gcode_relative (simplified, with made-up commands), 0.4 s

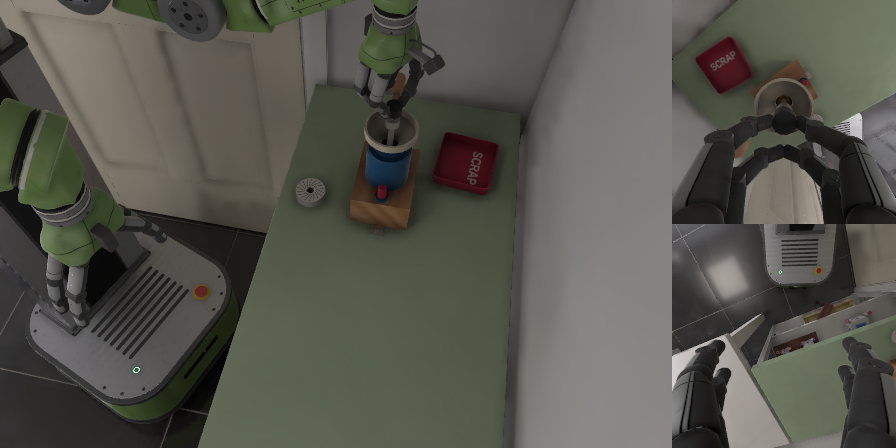R 374 -108 236, 0 0 -100, 0 100 0, 126, tips 18 -74 147, 18 74 147, -18 74 147, -18 -74 147. L 534 348 247, 0 0 -100, -25 -97 0, 19, tips 18 18 146, 18 -18 146, -18 -5 141, -18 5 141. Base. Camera 824 -256 918, -29 45 -84, 85 53 0

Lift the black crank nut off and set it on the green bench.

T2 G91 G1 X-0.2 Y-0.2 Z1.5 A0.0 B0.0 C0.0 S4.7
T2 M100 (thumb) -0.1 8.3 5.1
T2 M100 (index) 0.0 -10.1 8.2
T2 M100 (middle) 0.0 -9.0 7.2
T2 M100 (ring) 0.0 9.5 7.0
